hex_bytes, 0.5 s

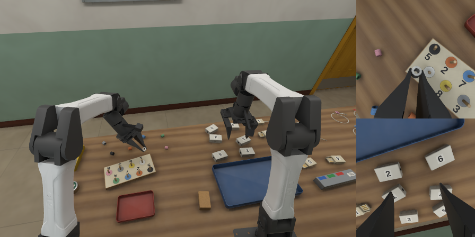R 250 534 493, -2 100 1, -100 -2 -8, 75. L -145 566 455, 49 86 -16, -61 20 -76, 15. Camera 1453, 0 66 75, 100 0 0

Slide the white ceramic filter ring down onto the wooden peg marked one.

8008008008008008000008378BC81A850A87460D17
